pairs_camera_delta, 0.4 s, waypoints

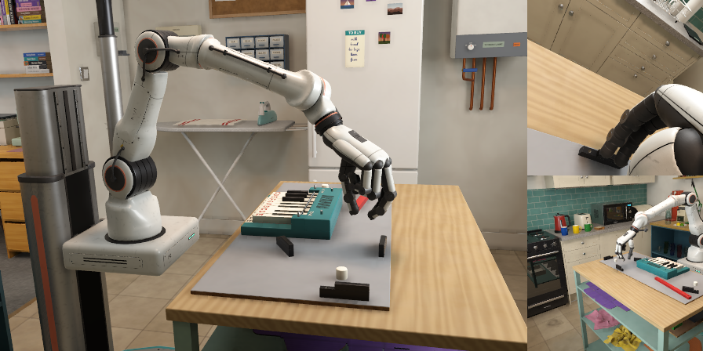R 228 74 1138, 1 97 22, 86 11 -51, 25, tips 21 43 177, 33 89 178, 9 90 178, -14 58 93, -30 56 85. Base. Camera 434, -3 -97 -22

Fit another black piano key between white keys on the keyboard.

position x=+30 y=+29 z=-44 rotation rx=-0.1 ry=-12.5 rz=-4.2 grip=-1 thumb thumb_x=+0 thumb_y=+0 thumb_z=+0 index index_x=+0 index_y=+0 index_z=+0 middle middle_x=+0 middle_y=+0 middle_z=+0 ring ring_x=+0 ring_y=+0 ring_z=+0 little little_x=+0 little_y=+0 little_z=+0 | base forward=+0 left=+0 turn_left=+0.0
